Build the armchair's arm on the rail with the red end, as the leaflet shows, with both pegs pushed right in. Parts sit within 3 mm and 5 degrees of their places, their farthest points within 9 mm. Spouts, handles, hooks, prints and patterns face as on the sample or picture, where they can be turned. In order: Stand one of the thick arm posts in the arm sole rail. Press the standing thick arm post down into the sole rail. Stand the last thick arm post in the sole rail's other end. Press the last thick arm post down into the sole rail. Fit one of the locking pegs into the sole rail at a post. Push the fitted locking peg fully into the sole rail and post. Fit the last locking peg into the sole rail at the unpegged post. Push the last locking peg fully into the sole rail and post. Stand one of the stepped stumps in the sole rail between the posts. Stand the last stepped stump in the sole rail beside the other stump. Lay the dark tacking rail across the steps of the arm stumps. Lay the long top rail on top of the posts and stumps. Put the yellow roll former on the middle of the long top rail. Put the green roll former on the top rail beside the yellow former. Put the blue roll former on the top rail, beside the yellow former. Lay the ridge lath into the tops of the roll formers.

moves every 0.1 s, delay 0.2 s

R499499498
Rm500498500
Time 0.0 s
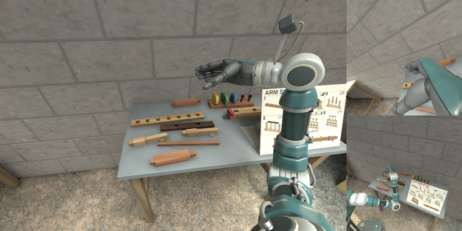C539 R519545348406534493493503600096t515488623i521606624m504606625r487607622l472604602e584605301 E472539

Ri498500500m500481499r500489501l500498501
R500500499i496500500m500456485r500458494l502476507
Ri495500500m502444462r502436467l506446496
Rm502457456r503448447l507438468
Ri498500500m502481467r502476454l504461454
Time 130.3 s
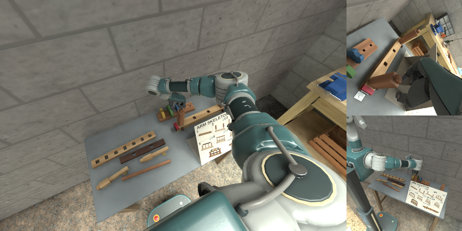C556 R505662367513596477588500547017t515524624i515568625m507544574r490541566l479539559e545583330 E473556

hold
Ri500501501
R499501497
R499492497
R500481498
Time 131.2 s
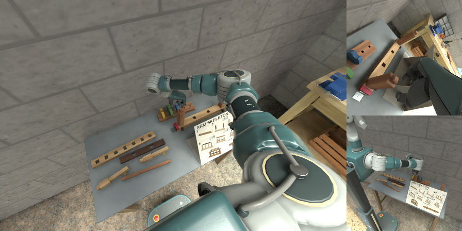C556 R505653366512596477588500548018t515524624i515570626m507544574r490541566l479539559e548579332 E473556

R499499499
hold
R498500498500499500500t500498500i500501500
R491505497500495500500
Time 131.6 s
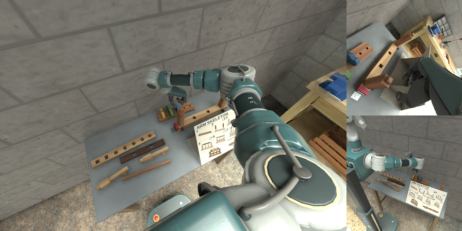C556 R505650366512596477588500548018t515524624i515570626m507544574r490541566l479539559e548578332 E473556

R483510495500490499500
R477513494500486498500
R475515494501484498500
R473517493501483498500
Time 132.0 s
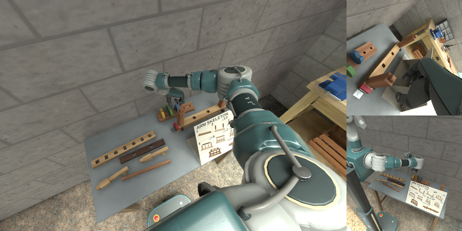C556 R500653365516596478583500556020t515522624i515571626m507544574r490541566l479539559e543580332 E473556

R473518492501482498500
R473518490501481498500
R473519489501481498500
R474520487501481499500e482508497
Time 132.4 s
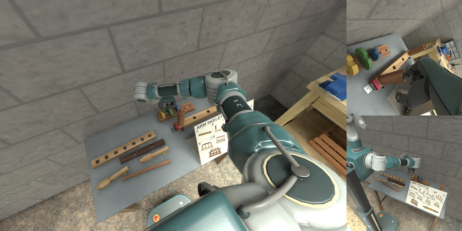C556 R490661363524596484565497576020t515522624i515571626m507544574r490541566l479539559e535584331 E473556

R475520485502481499500e483506497
R478521483502481499500
R482522480502481499500
R488521476502482499500
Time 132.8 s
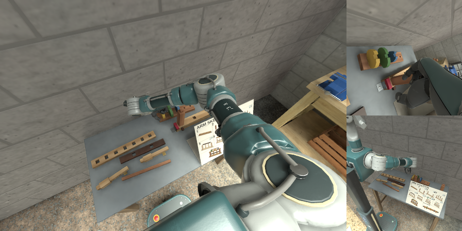C556 R479670358529595493540494591020t515522624i515571626m507544574r490541566l479539559e528587329 E473556

R495519472502482498500
R503517471502481499500
R509515470502481499500e512504499
R513514470502481499500e513502500
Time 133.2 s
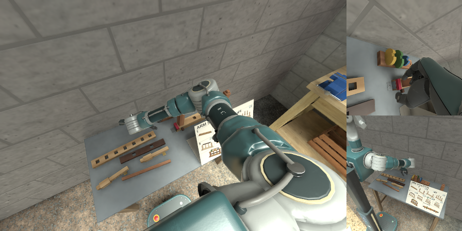C556 R476680346532595506509490599020t515522624i515571626m507544574r490541566l479539559e528591327 E473556

R514514471502482499500e514503499
R515516472502482499500e514505498
R514518474502481499500e511506497
R512522477502482499500e512510494
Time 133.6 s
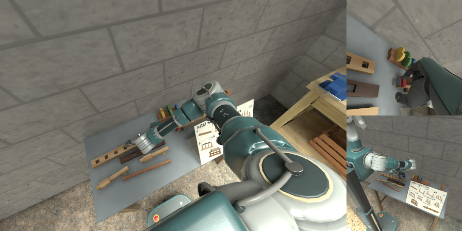C556 R481685336530594516484488598020t515522624i515571626m507544574r490541566l479539559e534593327 E473556

R510524482502483500500e516516490
R507523488502486500500e517517489
R504518494501489500500e515514490
R501509497e509507494
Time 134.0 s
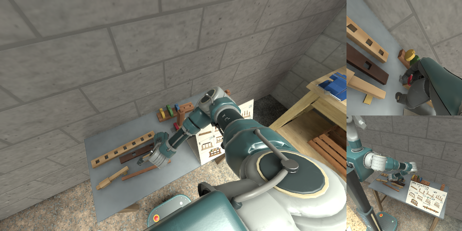C556 R487696327524593527457485589020t515522624i515571626m507544574r490541566l479539559e539599323 E473556

R500502498500498500500
R499500499
hold
hold
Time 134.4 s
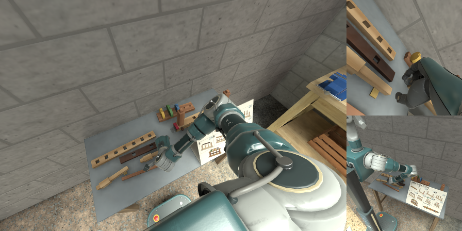C556 R487698327523593529452485586020t515522624i515571626m507544574r490541566l479539559e541601322 E473556

hold
R501509499
R501519499501501500500
R501524498
R501524498
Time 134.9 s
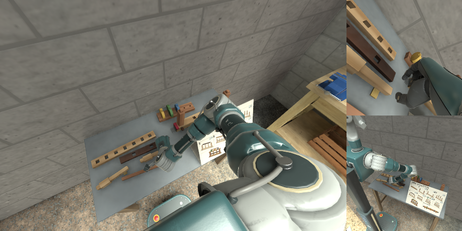C556 R487703327523593529452485587020t515522624i515571626m507544574r490541566l479539559e541604320 E473556

R501520499e492510493
R500515499500500500500
R499507499
R499502498
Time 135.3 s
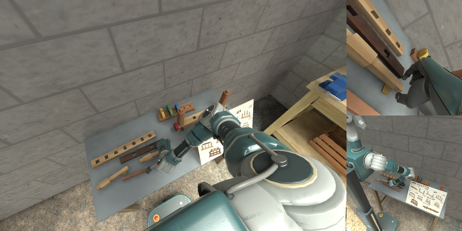C556 R488711327523593529453485587020t515522624i515571626m507544574r490541566l479539559e538608317 E473556

hold
hold
Rt501504500i500495500
Rt501506500i500493500
Ri500493500
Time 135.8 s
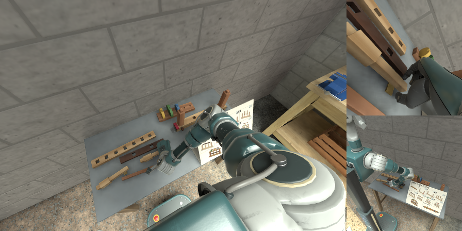C556 R488712327523593529453485587020t515522624i515571626m507544574r490541566l479539559e537609316 E473556

Rt500505500i500493500
Rt500504500i501493500
Rt500504500i501493500
Rt500501500i501496499
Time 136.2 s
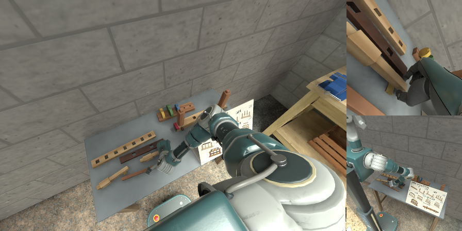C556 R488712327523593529453485587009t515529625i515562626m507544574r490541566l479539559e538609316 E473556

Rt500504499i501494498m500500498r500500498l500500499
R500498499m500500497r500500497l500500497
R498491498499500500500t500508498i500493498
R496482498497500500500t500507498m500500497r500500497
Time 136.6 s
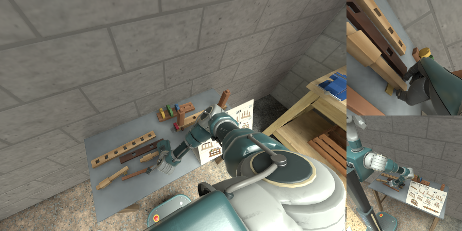C556 R488712327523593529453485587008t515529625i516560626m507544574r490541565l479539559e538609316 E473556

R495475497495499502500m500500497l500501498
R494471497494499505500e513479515
R493471496493499507500
R491472495491499508500
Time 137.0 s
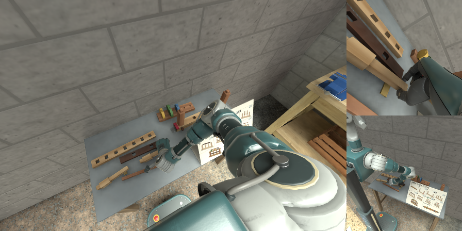C556 R486704326521595524452489587007t515529624i515560626m507544570r490541562l479540556e542602321 E473556

R489473495491499509500
R487474494491499510500e515481508
R486476492491499510500
R484478491491499510500
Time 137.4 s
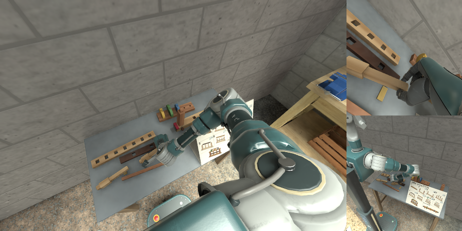C556 R481692324509599511452494588007t515529624i515560626m507544569r490541562l479540555e549594325 E473556

R482480491491500510500
R481481490491500510500
R480483489492500511500e505494502
R480485488494500511500t502506499i501493498m500500499r499501499e503497501
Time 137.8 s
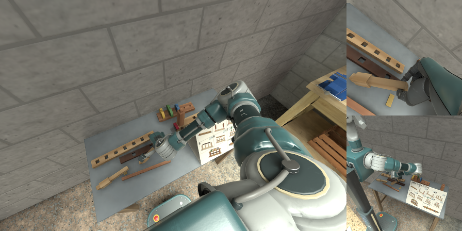C556 R474683319494600497453499588007t515529624i515560626m507544569r490541562l479540555e553590327 E473556

R479485488495500510500e502500500
R480484489495500509500e501499500
R484480490496500507500e501496501
R489475493498500504500e501492503
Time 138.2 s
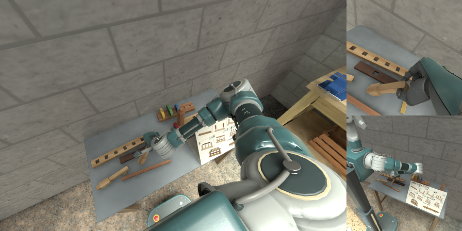C556 R465676314479597487453501588008t516529625i516560626m507544569r490541561l479541555e553589327 E473556

R493476495e501490505
R495479497e500491504
R497487497e501494502
Re501497501
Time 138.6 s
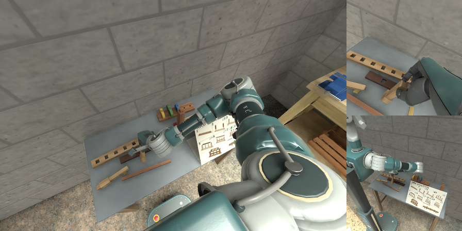C556 R460666312474595484453501588008t516529625i516560626m507544568r490541561l478541555e553585329 E473556

hold
R500500499
R500497499t500509498i501492498
R501485501500504500500t500515496i502487496m500500499r500500499
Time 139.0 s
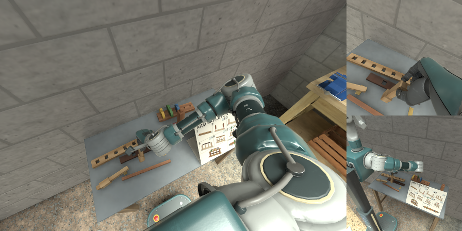C556 R460664311474595484453501588008t516529625i516560626m507544568r490541561l478541555e553585329 E473556

R503471505501509500500t501520494i503481493m500500498r500501498l500500498
R509466517501512499500m500500497r500501497e508482504
R515468530501514498500m500500497l500501498e512477504
R520479541501515498500m500500497r500501497l500501498e518480501
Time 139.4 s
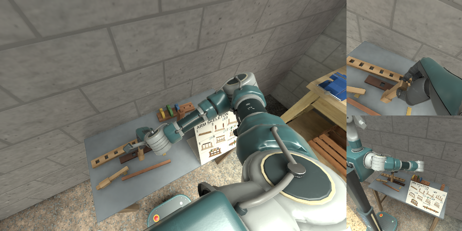C556 R461656314473595487460501592006t515530625i516559626m507544567r490542560l478541554e555581330 E473556

R522490545501516499500e519486498
R523497548501516499500m500501498l500500498e517489497
R523498548501515498500e514491497
R523499547501515498500e510491498
